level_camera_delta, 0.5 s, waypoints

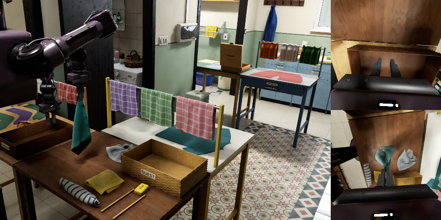R -416 458 1433, 0 100 0, 61 0 80, 2. L -655 686 1616, 0 100 0, -61 0 -79, 24. Base. Camera 839, 1 34 94, 100 -3 0

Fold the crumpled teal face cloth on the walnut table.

R500499500500500500498 L500499500 B500500500
